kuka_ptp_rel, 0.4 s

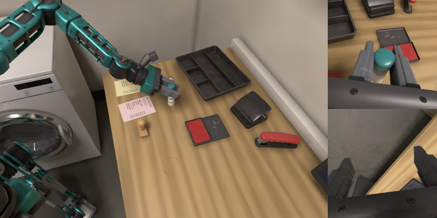R joints 101 4 -84 86 -80 97 -97, 406 58 256, 0 0 -100, 0 100 0, 94. L joints 54 102 -81 108 13 -28 -89, 444 589 155, 79 36 -50, 42 -91 0, 28. Torso joints 136. Camera 676 112 731, -31 53 -79, 88 48 -3

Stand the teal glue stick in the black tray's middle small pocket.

L: PTP_REL {A1 -2.37, A2 -3.60, A3 2.53, A4 -14.76, A5 6.15, A6 -2.12, A7 0.44}
L: GRIP(22.6)
